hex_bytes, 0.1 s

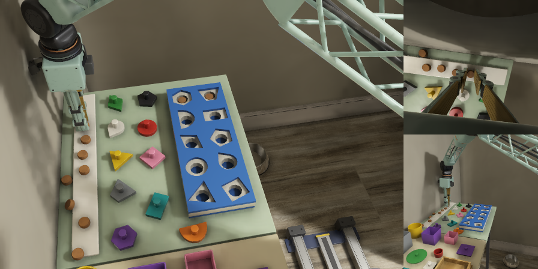R -328 821 699, -5 100 -1, -18 0 98, 23. Camera 1644, 0 79 62, 100 0 0

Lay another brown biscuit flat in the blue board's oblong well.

7337F2796800800800E02
